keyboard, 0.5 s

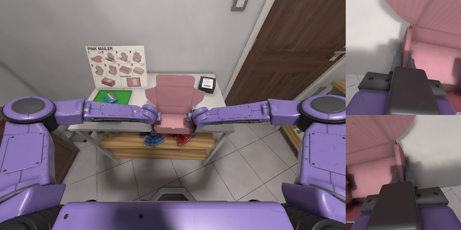R 116 576 423, -6 82 56, 99 10 -4, 15. L -106 578 434, 2 84 55, 100 0 -5, 14. Base. Head 0 52. Camera 611, 0 79 62, 100 0 0

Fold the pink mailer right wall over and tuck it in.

R> d3 l10 x8 L> x1
